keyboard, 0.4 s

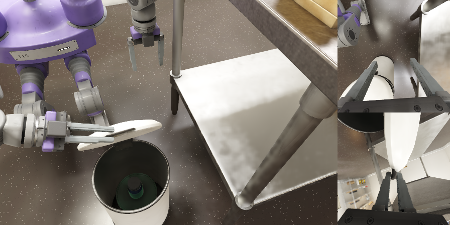R -141 482 315, 87 44 23, -5 -39 92, 13. L -67 531 630, 0 100 0, 95 0 33, 80. Camera 1062, 1 78 62, 100 -1 0

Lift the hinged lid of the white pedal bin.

R> a23 r25 w62 k12 q9 l2 x1
